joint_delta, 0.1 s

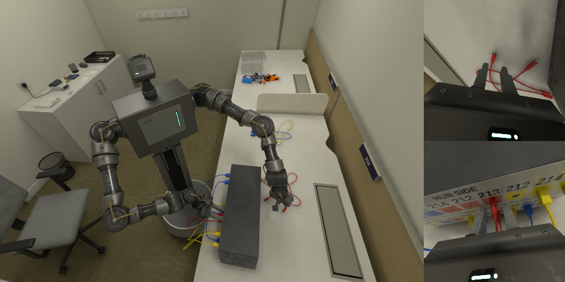R joints 56 19 -88 102 -28 -47 -96, 516 56 136, 49 53 -69, 74 -67 0, 34. L joints 84 23 -126 57 -59 1 -125, 638 383 88, 9 23 -97, -96 -25 -15, 28. Torso joints 808. Base. Camera 925 -138 1127, -63 31 -71, 52 85 -9

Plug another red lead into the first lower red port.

R500500500501499499501500 L499501499498501501498500 B500500500
